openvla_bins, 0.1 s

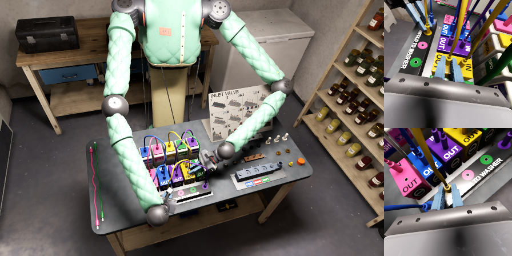R -116 327 1226, 10 -12 99, 97 21 -8, 17. L -8 217 1295, -85 49 17, -31 -73 61, 13. Base. Camera 1210, 8 -65 -76

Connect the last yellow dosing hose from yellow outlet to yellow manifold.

128 127 128 128 128 128 66 128 127 128 128 128 128 65 128 128 128
